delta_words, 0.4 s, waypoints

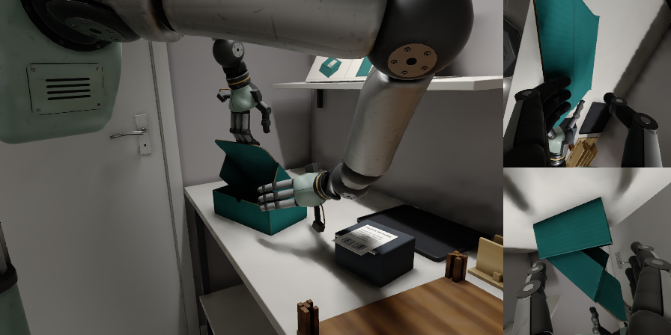R 75 298 805, -47 41 78, -88 -14 -45, 126, tips 0 -76 145, 23 73 147, 0 73 147, -23 70 147. L 8 149 903, 26 93 26, 67 -37 64, 50, tips 0 35 145, 23 -33 147, 0 -33 147, -23 -33 147. Base. Camera 1186, -1 26 97, 100 6 0

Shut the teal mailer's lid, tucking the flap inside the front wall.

R left 5 up 3 away 30 tipaway 1 ccw 5t500500500i500501500m500501500r500504500 L right 0 open 1t500501500i500500500m500500500r500500500 B500500500
